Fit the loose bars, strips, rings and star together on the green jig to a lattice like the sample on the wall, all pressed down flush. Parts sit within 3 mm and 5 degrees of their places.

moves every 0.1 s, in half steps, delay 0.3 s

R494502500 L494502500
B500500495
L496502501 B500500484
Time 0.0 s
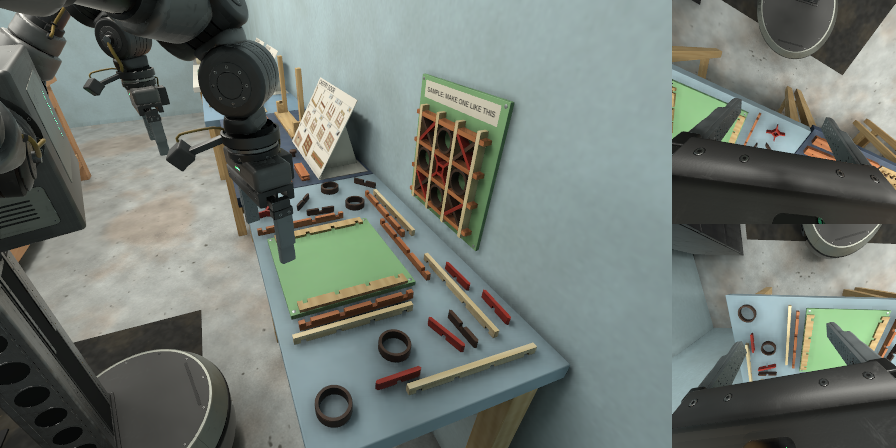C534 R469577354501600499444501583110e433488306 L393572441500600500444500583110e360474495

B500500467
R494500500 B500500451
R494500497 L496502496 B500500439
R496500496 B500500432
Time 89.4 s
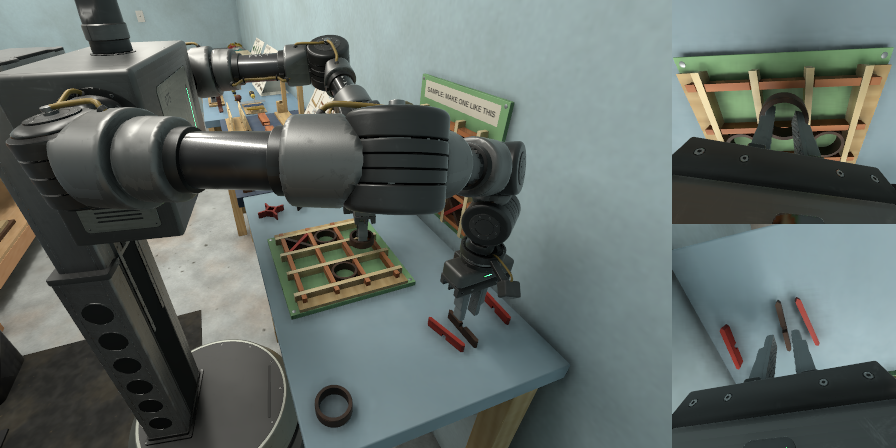C534 R553631366500600500407500462022e506537331 L507632427500600500507500400024e487537479

R497530500 L497520500
R494524500 L497520500
R496514499 L497520500
R496510499500500500478 L497520500
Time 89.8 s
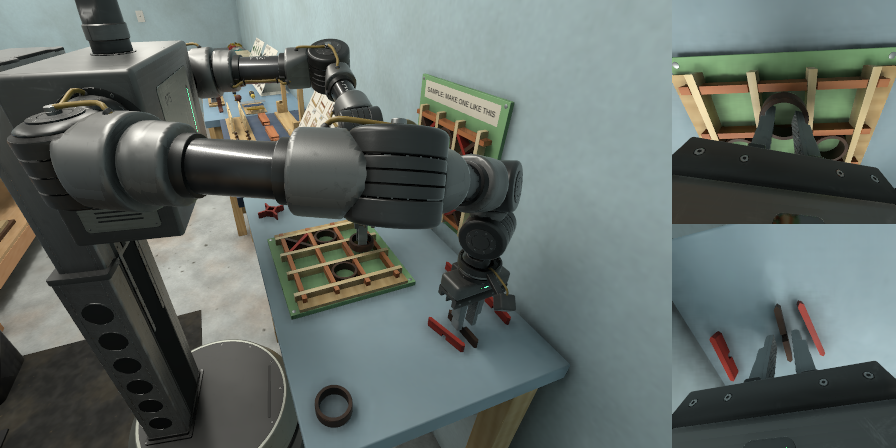C534 R553639366499600500407499462022e507542332 L507635427500600500507500400024e487539479

L496520501
L496518501
L496508501
L497504500
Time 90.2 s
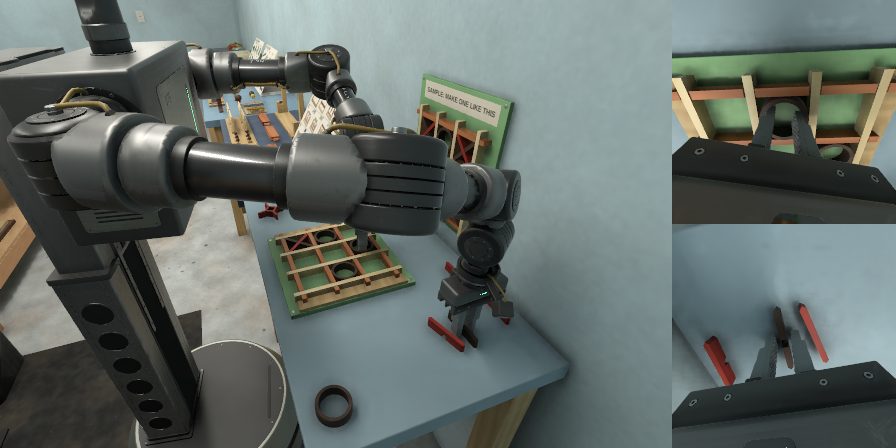C534 R553642366499600500407499462013e507544333 L507639427500600500507500400024e487543479

hold
hold
hold
R494482500 L496502501500500500492
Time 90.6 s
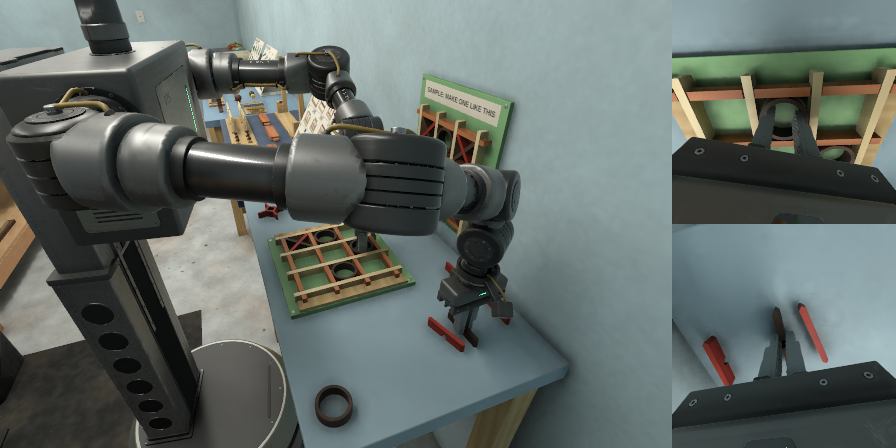C534 R553642366500600500407500462008e507544333 L507639427500600500507500400024e487543479

R494464500
R493448501500502500500
R484448504500504500500e501468507 L497498500
R467466513500510500500 L496494499
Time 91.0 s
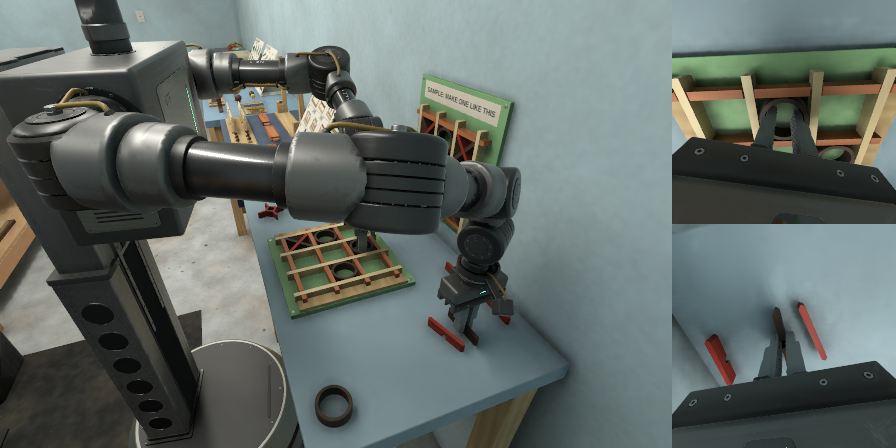C534 R553639367500600500407500462008e507543332 L507640427500600500507500400016e487543479

R449488519500516500500 L496490499
R433502526500520500500 L497478500
R426502531500522500500 L499466501
R421502533500524500500 L494470506500496500500e500478506
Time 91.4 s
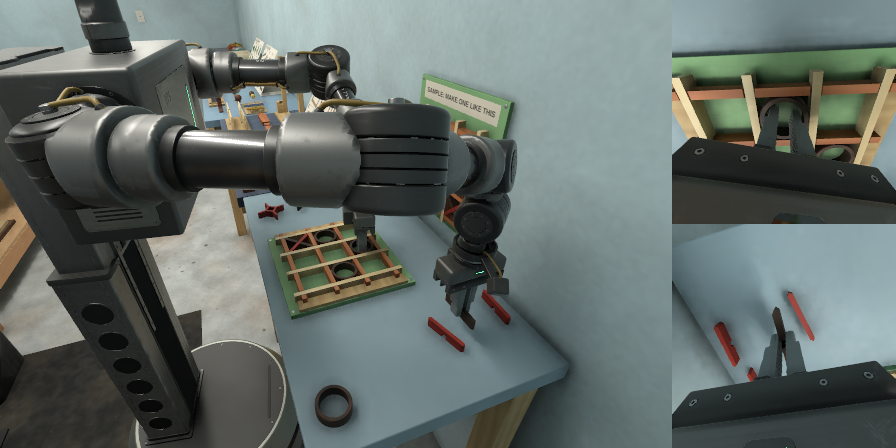C534 R549631368500600500406500467008e506536329 L507639427500600500507500400016e487543479

R419502535501524501500 L487480515500492500506
R421502533500524503500e504496516 L473490538500482500500
R423500533500524503500e506486523 L457496562500470500500
R423500536500524500500e507492524 L444498586500458500500
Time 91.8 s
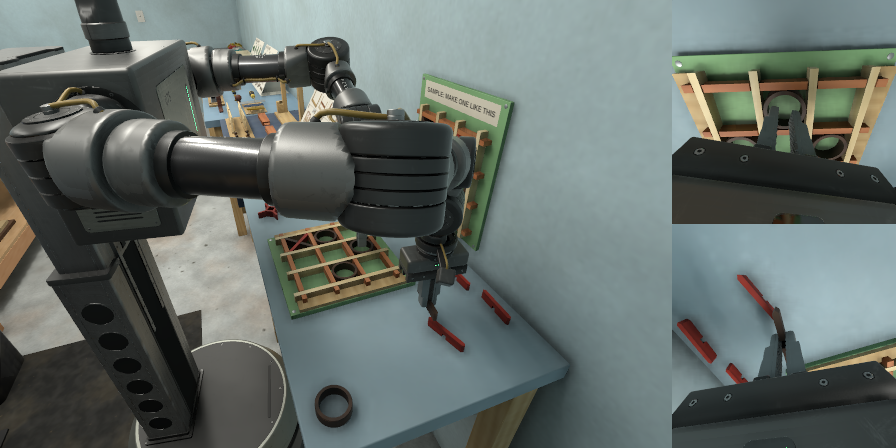C534 R534631375501600500401501483008e505538325 L507633428500600500509500400016e487539480

R421500536500524500500e507510521 L436498597500452500500
R419500535500524500500e507514530 L433498600500450500500e478488597
R421504533500524503500e508512534 L433500600501450501500e473486595
R423500533501524501500e508494542 L434498599501450501500e467492595
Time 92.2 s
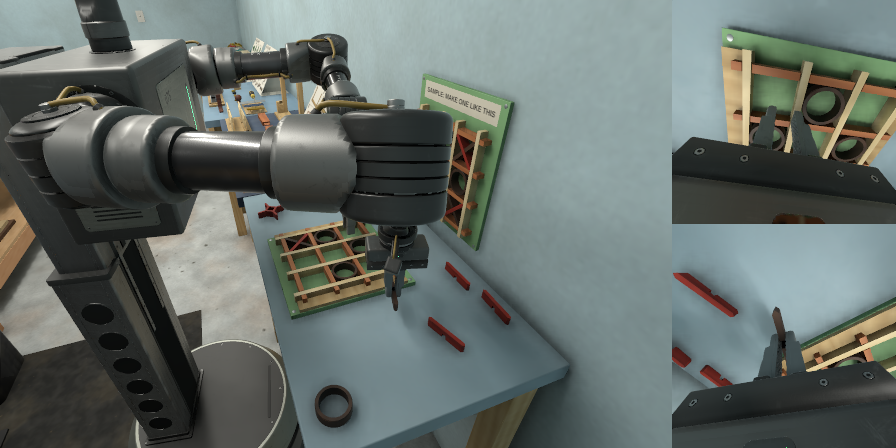C534 R519631381501600500400501501008e505536326 L498631442500600500532499405022e486538493

R421500533500524500500e508490548 L433500600501450501500e461502603
R422500535500524500500e508498551 L433502603501450501500e453506603
R423502533499524501500 L434502601501450501500e446506599
R423502533500524503500 L434502599500452500500e436502600
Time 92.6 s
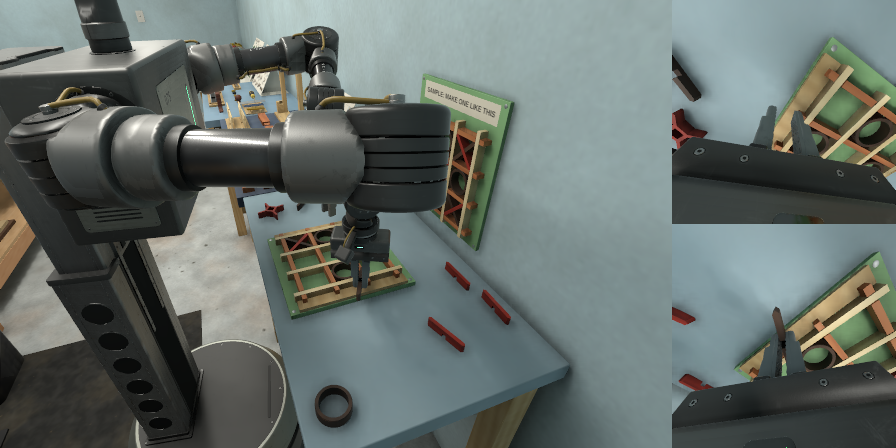C534 R503631388501600501402501518008e506536332 L484631462501600500564500423022e480535514

R423502531501524501500 L436502594500452500500
R436502526500520500500 L447502577501460501500
R455502520500514500500e501496538 L461500555501472501500
R477500508500508500500 L479500527501486501500
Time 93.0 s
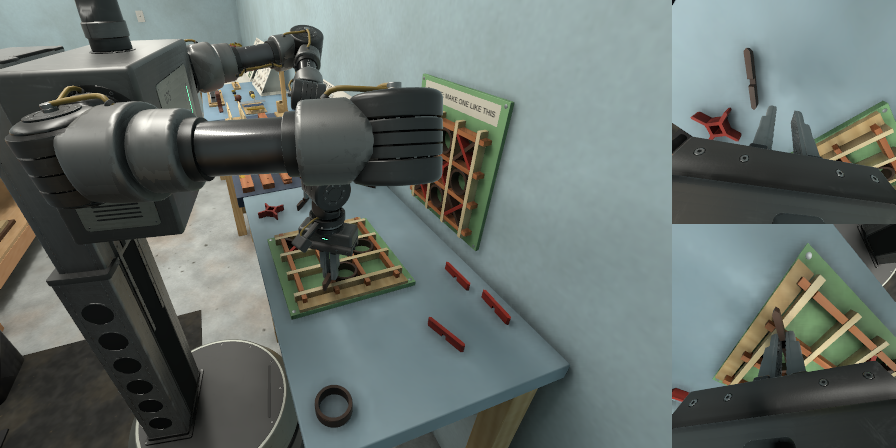C534 R487631395500600500406500535008e508536344 L471631483501600500587499450022e468536535

R492500500
hold
L500502497
R497502500 L499504499
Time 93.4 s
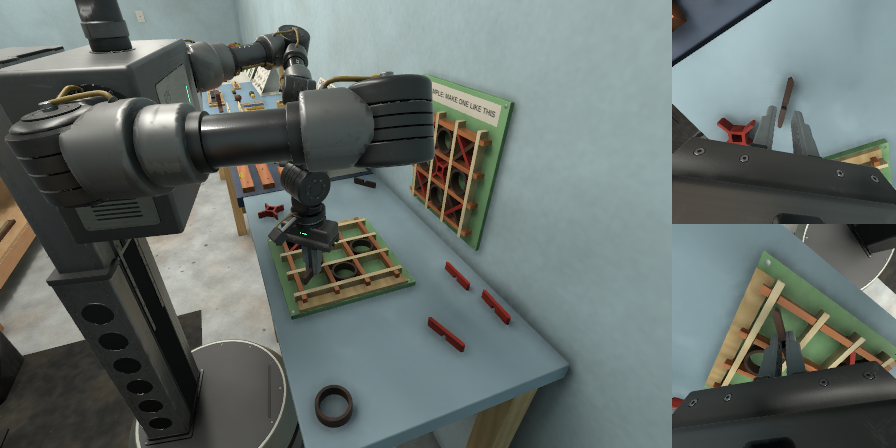C534 R479631399500600500410500543008e508535354 L464631494500600500594500467022e457536547

R496508501 L499518499
R497514500 L500530497
R499516499 L499538499
R499518499 L499536499
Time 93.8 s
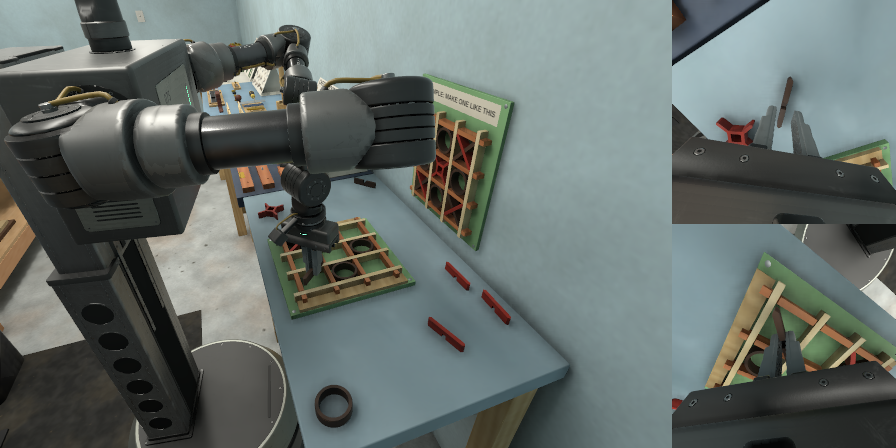C534 R479631398500600500410500543008e508535354 L464632493500600500594500466022e457536547

R497518500 L497530500
R497520500 L497522500
R496520499 L496516499
R496520499 L497510497499500499478
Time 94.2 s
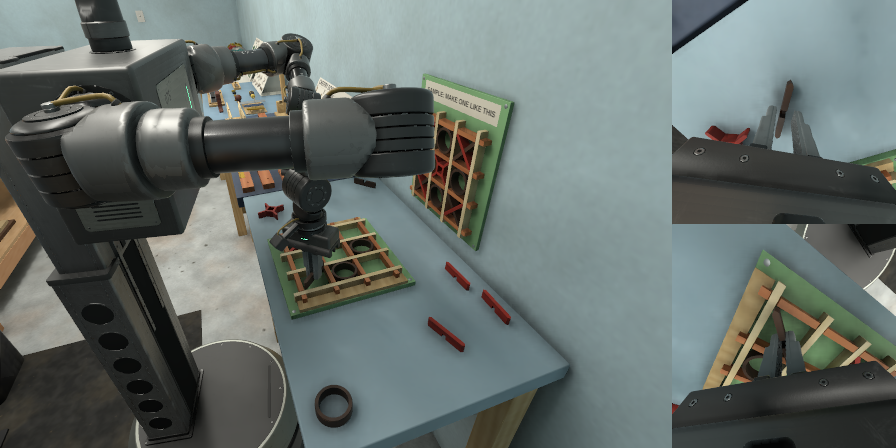C534 R479635398500600500410500543008e508538354 L465639493500600500594500466022e458542547

R497520500
R497518500 L497502500
R497508500
R497504500
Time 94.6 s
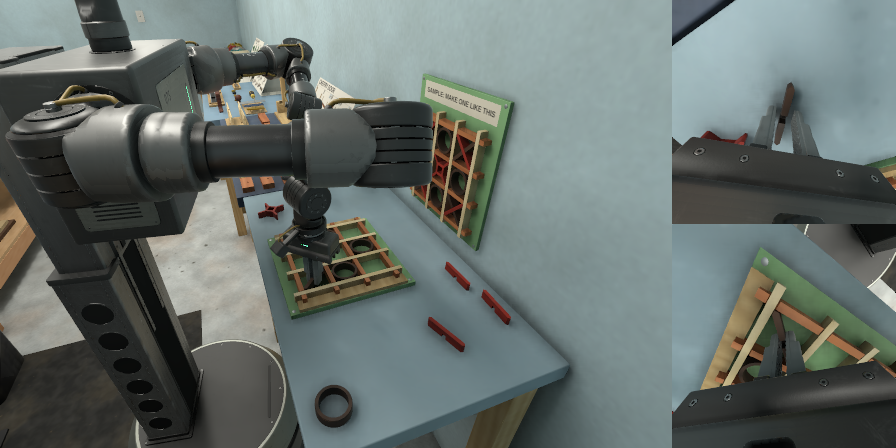C534 R479639398500600500410500543008e508542354 L465642493500600500594500466016e458545547

hold
hold
hold
R497500500
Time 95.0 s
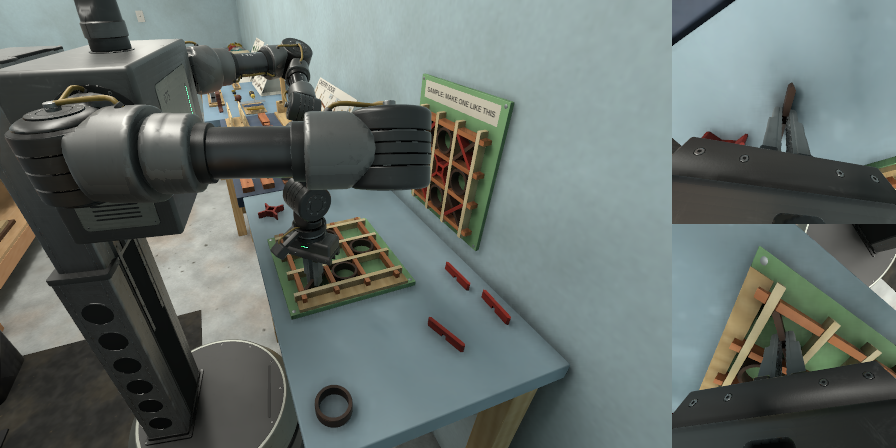C534 R479639398500600500410500543008e508543354 L465642493500600500594500466007e457545547

hold
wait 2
R497502500500500500511 L496482499
L497464497
L501450496
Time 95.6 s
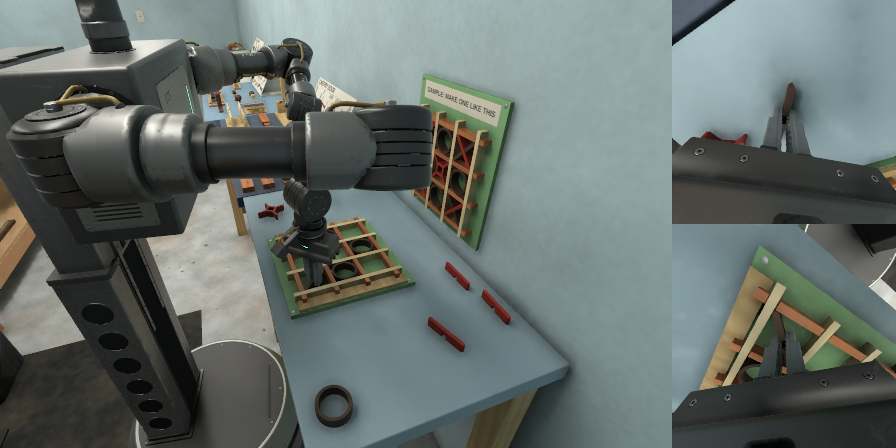C534 R479639398500600500410500543008e508543354 L465642493500600500594500466007e457545547

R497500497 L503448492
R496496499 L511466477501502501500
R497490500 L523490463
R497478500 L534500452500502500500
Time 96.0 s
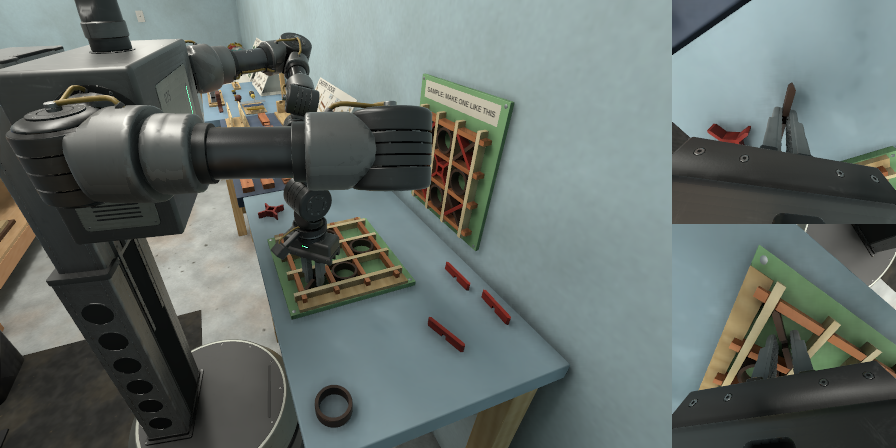C534 R479639399500600500410500543019e508543354 L465635493500600499594499466007e457540547

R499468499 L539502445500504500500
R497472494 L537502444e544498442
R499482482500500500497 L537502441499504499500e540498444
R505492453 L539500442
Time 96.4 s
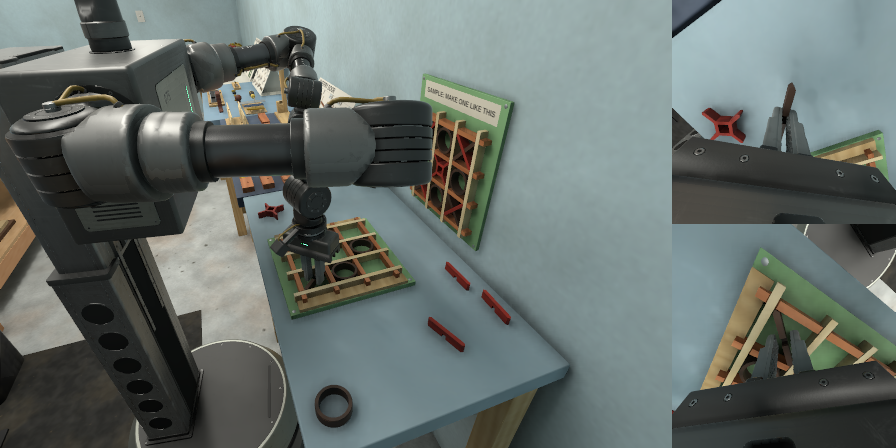C534 R479637398500600500410500543019e508541353 L470631487500600500594500465007e463536541

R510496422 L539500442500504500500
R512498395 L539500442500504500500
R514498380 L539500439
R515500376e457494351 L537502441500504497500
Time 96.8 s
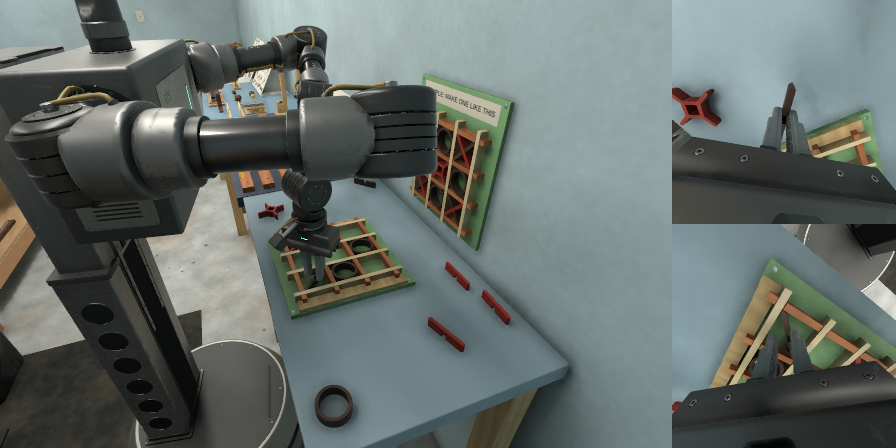C534 R480632394500600500410500543017e508537348 L478631475500600499593500463008e472536529

R515500376 L537502444
R515500376 L539502445500504500500
R515500376 L540500444
R516502374 L539500442499504499500
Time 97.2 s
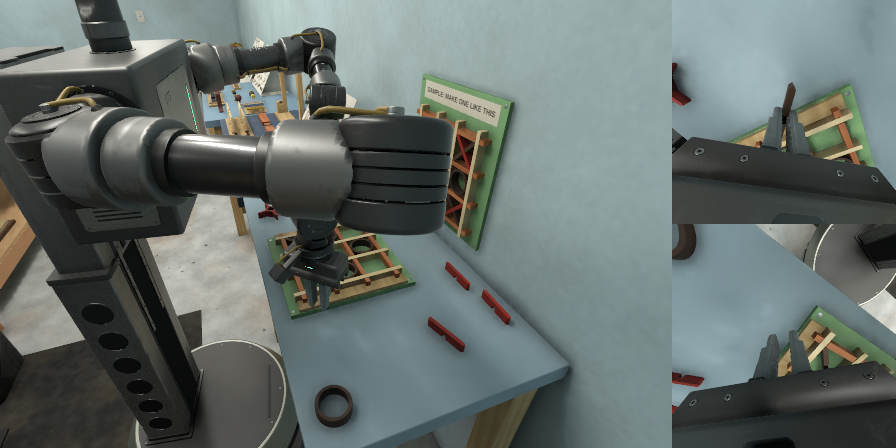C534 R484632370500600501410500543016e503536320 L487631463500600500592500460007e478536517

R515502381 L536500445
R511502402 L529502458
R508500431e452498457 L521502470500502500500e507498459
R504500465 L509502486e504500476
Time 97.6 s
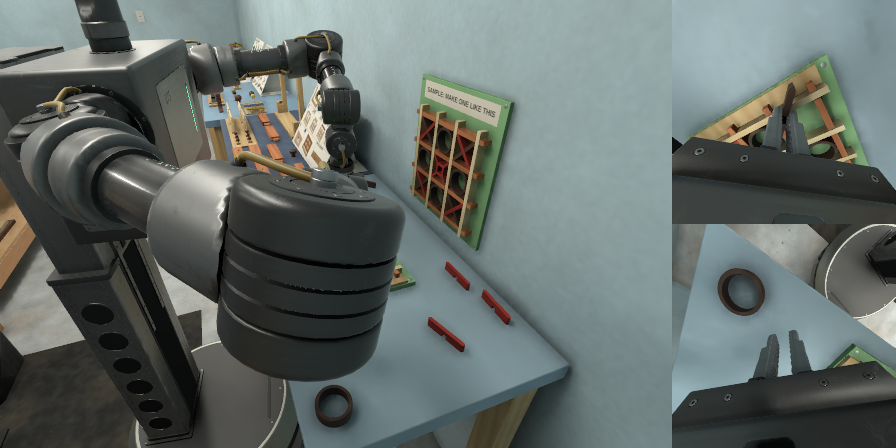C534 R488631345500600501410500543016e486537289 L496631451499600500591500458007e483537505

L501500496
hold
L499500501
hold
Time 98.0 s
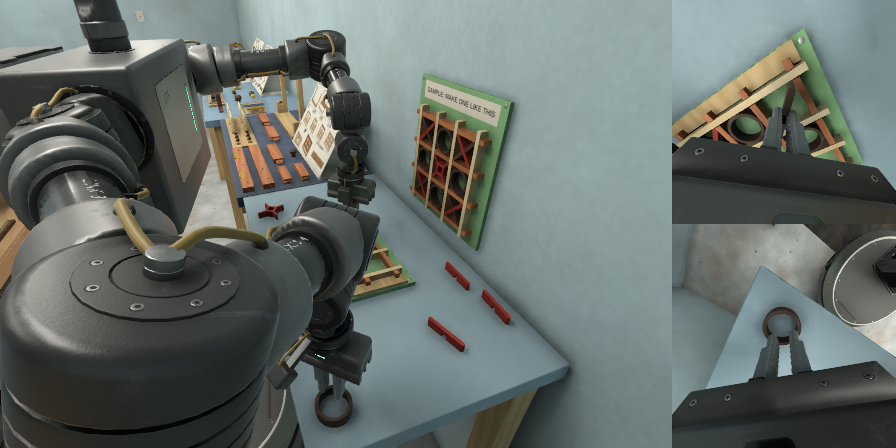C534 R491631329500600501410500543016e472537276 L501631444499600500590500457007e485536498

R496502499
R499510499 L496504499
R499526499 L496508499501500499500
R500538500 L497514500
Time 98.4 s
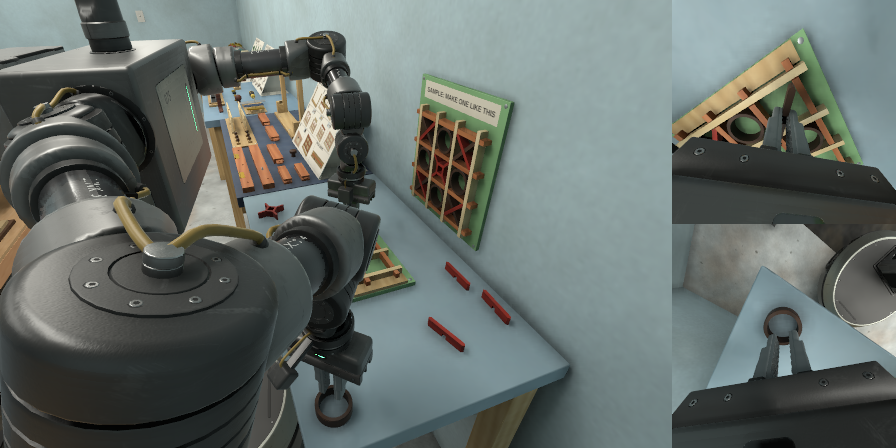C534 R491631329500600501410500543016e472537276 L502631444500600499590500457007e485537498

R499540499 L497516500
R497534500 L496518499
R497526500 L496520499
R497518500 L496520501
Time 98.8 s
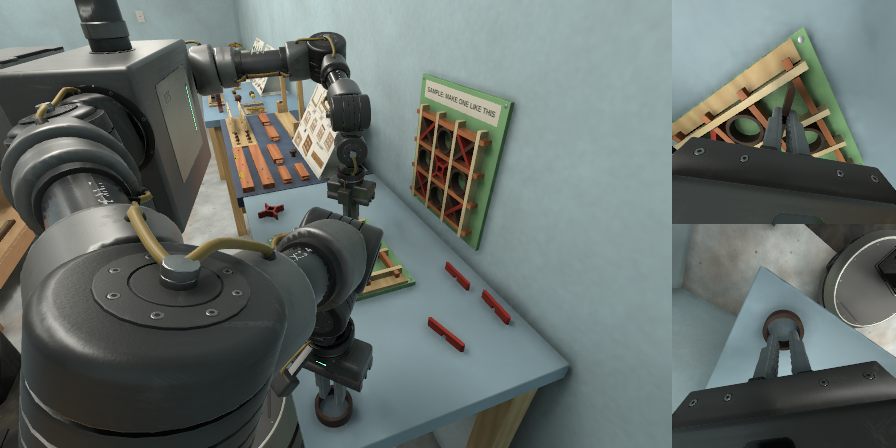C534 R491636329500600500410500543016e473539276 L501633444500600500590500457007e485537497

R497512500 L497520500
R497506500500502500512 L497520500
L497520500
R497502500
